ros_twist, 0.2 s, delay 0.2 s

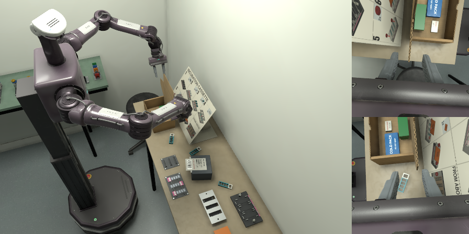R 582 -115 1066, 2 58 -82, 100 -2 1, 41. L 596 252 1089, 1 -37 -93, -100 -1 -1, 43. Base. Camera 227 -1103 2236, 22 63 -75, 94 -33 0

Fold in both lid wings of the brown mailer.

right_twist: {linear: {x: 0.000, y: -0.001, z: 0.000}, angular: {x: 0.00, y: 0.00, z: 0.00}}
right_gripper: {position: 0.041}
left_twist: {linear: {x: -0.003, y: -0.001, z: 0.002}, angular: {x: 0.00, y: 0.00, z: 0.00}}
left_gripper: {position: 0.043}
cmd_vel: {linear: {x: -0.001, y: 0.002}, angular: {z: 0.00}}
